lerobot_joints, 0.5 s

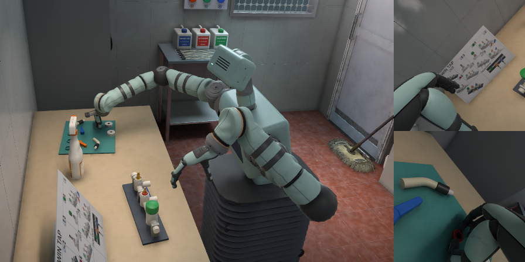R joints 81 75 -81 74 88 -94 137, 604 -521 3, 0 0 -100, 13 -99 0, 8, tips 15 25 90, 15 53 91, 5 37 56. L joints -10 101 71 119 137 -113 76, 406 364 330, -1 0 -100, -100 0 1, 81, tips 13 10 103, 18 -89 104, 3 -90 105. Torso joints 127. Base. Camera 676 1163 973, -28 -82 -50, -96 27 8
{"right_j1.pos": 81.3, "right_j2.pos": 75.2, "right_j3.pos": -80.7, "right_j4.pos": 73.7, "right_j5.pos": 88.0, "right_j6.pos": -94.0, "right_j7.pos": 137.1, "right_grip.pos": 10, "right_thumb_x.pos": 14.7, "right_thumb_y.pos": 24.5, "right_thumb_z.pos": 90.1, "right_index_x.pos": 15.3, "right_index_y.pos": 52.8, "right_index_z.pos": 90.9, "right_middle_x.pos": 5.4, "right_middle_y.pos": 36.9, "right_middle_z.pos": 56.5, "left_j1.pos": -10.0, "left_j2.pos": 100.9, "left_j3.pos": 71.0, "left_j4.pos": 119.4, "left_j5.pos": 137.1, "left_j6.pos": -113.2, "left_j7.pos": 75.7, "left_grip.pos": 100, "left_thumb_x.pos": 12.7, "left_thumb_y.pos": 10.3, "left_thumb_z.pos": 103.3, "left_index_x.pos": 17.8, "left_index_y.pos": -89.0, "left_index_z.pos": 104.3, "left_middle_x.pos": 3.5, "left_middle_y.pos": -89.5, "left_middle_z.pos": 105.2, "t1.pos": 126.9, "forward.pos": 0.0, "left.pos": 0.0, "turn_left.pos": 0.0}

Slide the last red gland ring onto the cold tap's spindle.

{"right_j1.pos": 83.6, "right_j2.pos": 77.5, "right_j3.pos": -79.7, "right_j4.pos": 76.0, "right_j5.pos": 90.6, "right_j6.pos": -97.9, "right_j7.pos": 137.4, "right_grip.pos": 0, "right_thumb_x.pos": 15.3, "right_thumb_y.pos": 27.0, "right_thumb_z.pos": 89.2, "right_index_x.pos": 15.8, "right_index_y.pos": 49.4, "right_index_z.pos": 89.9, "right_middle_x.pos": 5.4, "right_middle_y.pos": 36.9, "right_middle_z.pos": 54.2, "left_j1.pos": -10.0, "left_j2.pos": 100.9, "left_j3.pos": 71.1, "left_j4.pos": 119.5, "left_j5.pos": 137.2, "left_j6.pos": -113.3, "left_j7.pos": 75.8, "left_grip.pos": 100, "left_thumb_x.pos": 12.7, "left_thumb_y.pos": 10.3, "left_thumb_z.pos": 103.3, "left_index_x.pos": 17.8, "left_index_y.pos": -89.0, "left_index_z.pos": 104.3, "left_middle_x.pos": 3.5, "left_middle_y.pos": -89.5, "left_middle_z.pos": 105.3, "t1.pos": 126.9, "forward.pos": 0.0, "left.pos": 0.0, "turn_left.pos": 0.0}
